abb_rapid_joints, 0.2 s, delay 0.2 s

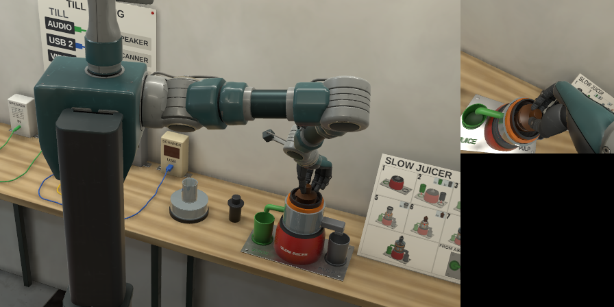R joints 46 109 -92 123 19 -34 95, 314 -486 983, 1 -1 -100, 86 -51 1, 13, tips 15 31 124, 21 58 125, 3 60 125, -13 53 122, -28 56 109. Torso joints 837. Base. Camera -1188 -296 1989, 85 1 -52, 5 -100 6
MoveAbsJ [46.3,109.5,-91.6,122.8,18.8,-33.8,95.3], vmax, fine, tool0;
g_MoveTo 13.1;
Set_thumb [15.1,31.1,124.1];
Set_index [21.3,58.3,125.1];
Set_middle [3.5,60.2,125.2];
Set_ring [-12.8,53.4,121.7];
Set_little [-27.8,56.1,109.5];
Set_torso [836.9];
Set_base [0.0,0.0,0.0];

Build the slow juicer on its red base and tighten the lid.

MoveAbsJ [46.8,108.2,-93.3,121.9,16.4,-33.9,97.2], vmax, fine, tool0;
g_MoveTo 0.5;
Set_thumb [16.0,45.9,119.8];
Set_index [20.6,49.2,122.2];
Set_middle [4.5,54.6,123.5];
Set_little [-27.7,56.2,109.5];
Set_base [0.1,0.0,0.0];
